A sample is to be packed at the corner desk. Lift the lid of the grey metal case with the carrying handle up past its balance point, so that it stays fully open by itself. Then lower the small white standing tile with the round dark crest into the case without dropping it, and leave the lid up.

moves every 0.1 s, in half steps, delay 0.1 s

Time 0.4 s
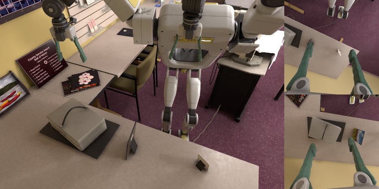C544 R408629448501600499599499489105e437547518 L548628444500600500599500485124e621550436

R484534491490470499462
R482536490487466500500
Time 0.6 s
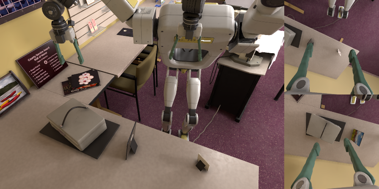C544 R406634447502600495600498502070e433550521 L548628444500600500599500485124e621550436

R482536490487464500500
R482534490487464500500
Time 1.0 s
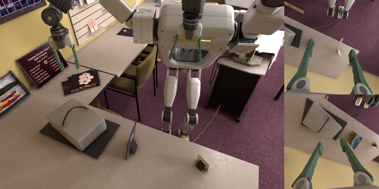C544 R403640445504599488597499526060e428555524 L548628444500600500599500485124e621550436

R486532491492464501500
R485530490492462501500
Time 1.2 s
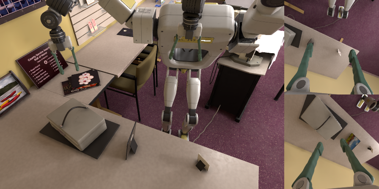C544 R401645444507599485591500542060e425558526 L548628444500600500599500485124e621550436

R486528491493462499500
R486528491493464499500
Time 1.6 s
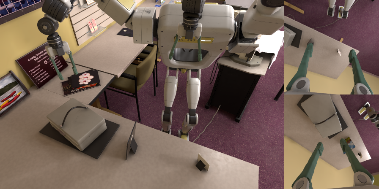C544 R398650443512598482578502563060e423561525 L548628444500600500599500485124e621550436

R488528492494462498500
R488528492495462496500
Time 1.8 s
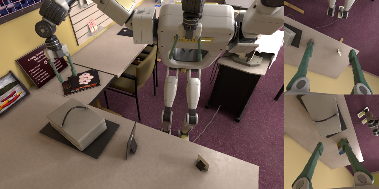C544 R397653442515597482568502573060e422562522 L548628444500600500599500485124e621550436

R488528492495462496500
R486526491495462496500
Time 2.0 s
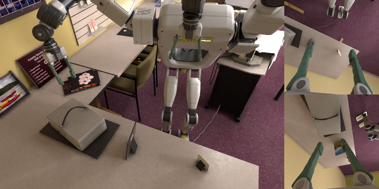C544 R396656441520597484557502582060e421563519 L548628444500600500599500485124e621550436

R487528494497464495500
R487528494498464493500
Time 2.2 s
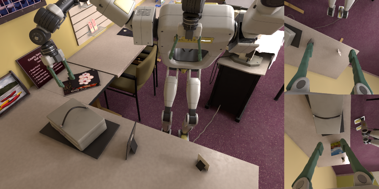C544 R394659440524596485545503589060e421564515 L548628444500600500599500485124e621550436

R487528494497464495500
R485528493497462495500
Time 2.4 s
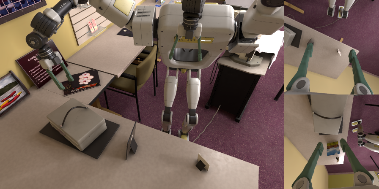C544 R393662440528595488532502595060e421565510 L548628444500600500599500485124e621550436

R485528493498462493500
R485530493498464493500
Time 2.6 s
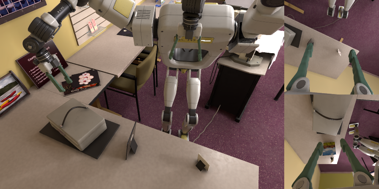C544 R391665439532594491518503598060e421566504 L548628444500600500599500485124e621550436

R485532493496464492500
R482534493495464490500
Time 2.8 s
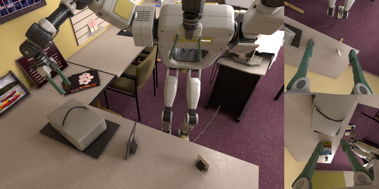C544 R389669438537593496501503600060e421570493 L548628444500600500599500485124e621550436

R481534494495464490500
R481536494495464490500
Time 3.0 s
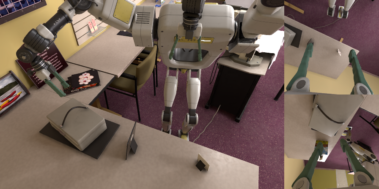C544 R388672437540592499491505599060e421572490 L548628444500600500599500485124e621550436

R481538492495464490500
R478542492492464491500
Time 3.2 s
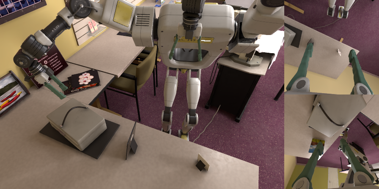C544 R385677436544590505474508596060e420580481 L548628444500600500599500485124e621550436

R478544492491464489500
R475548492489466491500
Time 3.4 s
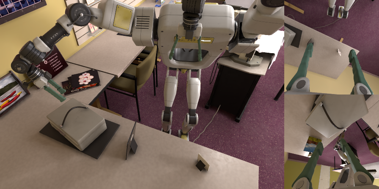C544 R384680436546589507465511593060e419583478 L548628444500600500599500485124e621550436

R474554491489466491500
R475560492486466491500
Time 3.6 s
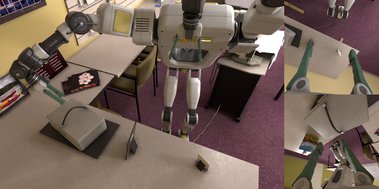C544 R380687435548587511451517585060e417597473 L548628444500600500599500485124e621550436

R477564493485468493500
R481562494485472493500
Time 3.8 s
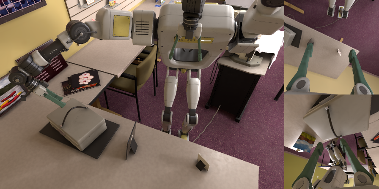C544 R378694434549586513441522577060e416607471 L548628444500600500599500485124e621550436

R487554497488478495500
R493542499491484498500
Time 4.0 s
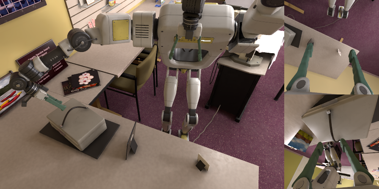C544 R377698434550585514436526572060e415612471 L548628444500600500599500485124e621550436

R498524499
R501510498497498500500
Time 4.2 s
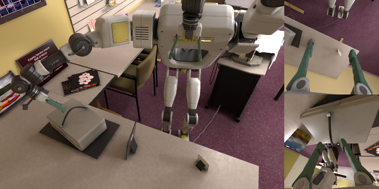C544 R376702434550585514432528568060e415619470 L548628444500600500599500485124e621550436

hold
hold
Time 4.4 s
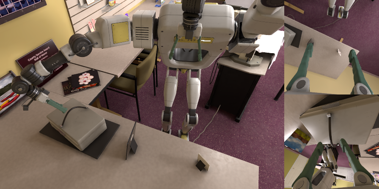C544 R376703434550586514432529567060e415620470 L548628444500600500599500485124e621550436

R500502500500500500485
R507510501
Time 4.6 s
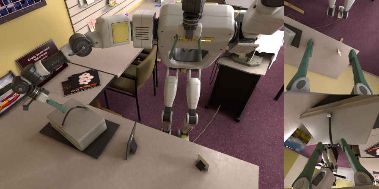C544 R376703434550586514432529567060e415619471 L548628444500600500599500485124e621550436

R517522504
R526534506
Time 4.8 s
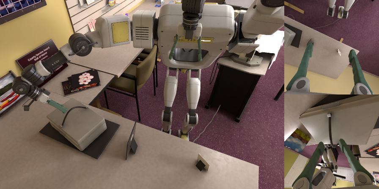C544 R377705434550586514432529567047e415619471 L548628444500600500599500485124e621550436

R530542507
R526540506
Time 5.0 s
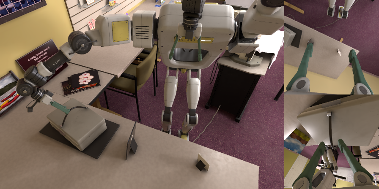C544 R380709435550585514432529567045e415616471 L548628444500600500599500485124e621550436

R519532506500500500460
R512520502500500500460
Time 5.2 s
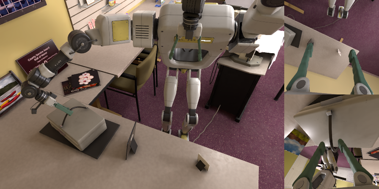C544 R383713435550585514432529567043e415615471 L548628444500600500599500485124e621550436

R507510501500500500462
R503504500
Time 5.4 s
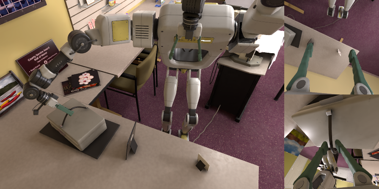C544 R384715436550585514432529567011e415615471 L548628444500600500599500485124e621550436

hold
hold
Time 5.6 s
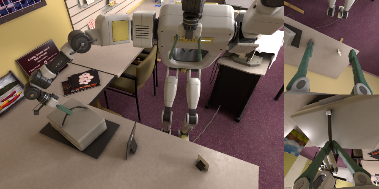C544 R384715436550585514432529567002e415615471 L548628444500600500599500485124e621550436

hold
hold
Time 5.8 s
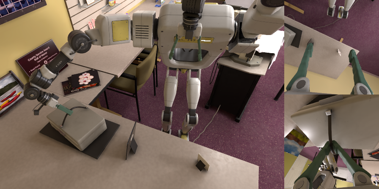C544 R384715436550585514432529567002e415615471 L548628444500600500599500485124e621550436

R502494501495500503500
R505488507489500507500
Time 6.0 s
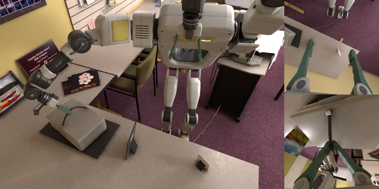C544 R384715436549586513432529567001e415613472 L548628444500600500599500485124e621550436

R509480511485500511500
R511476515484500513500
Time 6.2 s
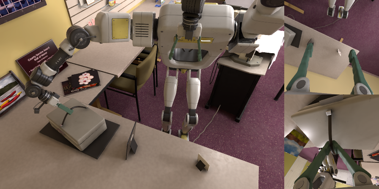C544 R385713437546588509430529566001e414604475 L548628444500600500599500485124e621550436

R514474517482500511500
R516472521481500513500e504416548
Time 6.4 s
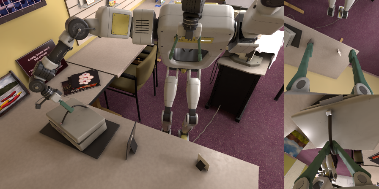C544 R386712438542591504429530564001e414599477 L548628444500600500599500485124e621550436

R517472523481500513500e510420547
R521472525481498513500
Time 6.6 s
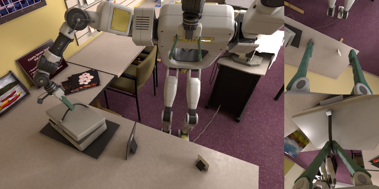C544 R388709440536593496428531562001e414590483 L548628444500600500599500485124e621550436

R521472528480498514500
R525472532479498516500
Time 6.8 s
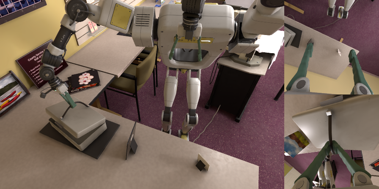C544 R390707443530595488426531559001e416581489 L548628444500600500599500485124e621550436

R527474536477498517500
R530478539477498517500
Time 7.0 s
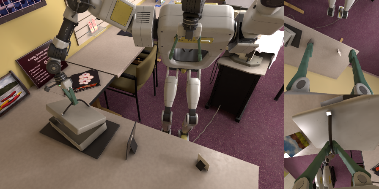C544 R392704446522595478423531556001e417574497 L548628444500600500599500485124e621550436

R530482541477498517500
R530486541477498517500
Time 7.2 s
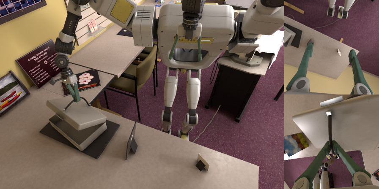C544 R395702450514594468421530553001e419568505 L548628444500600500599500485124e621550436

R532492543476498519500
R532496543476498519500
